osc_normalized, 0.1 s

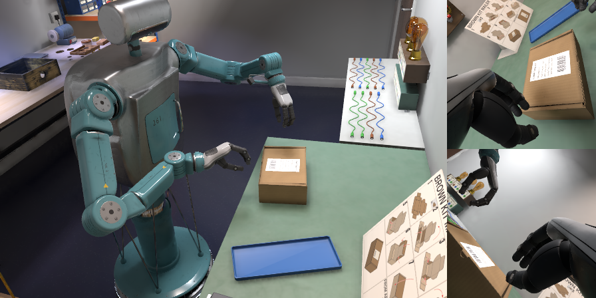R 441 -30 898, 67 37 -65, 51 42 75, 16, tips 15 31 125, 21 62 125, 4 62 126. L 505 239 924, 0 0 -100, -74 67 0, 26, tips 15 -26 124, 21 -67 125, 4 -67 125. Base. Camera 806 -968 1582, -35 77 -52, 93 37 -8

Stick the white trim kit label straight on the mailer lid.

done
